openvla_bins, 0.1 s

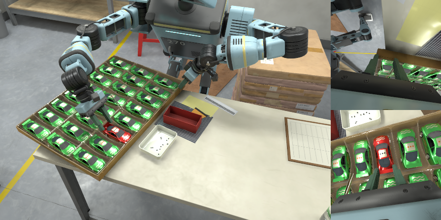R -234 54 1061, 43 80 42, -52 60 -61, 37. L 84 -123 1241, -42 44 79, -54 58 -61, 41. Camera 819, 0 -72 -69

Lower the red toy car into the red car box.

128 123 124 128 128 128 71 128 128 128 128 128 128 96
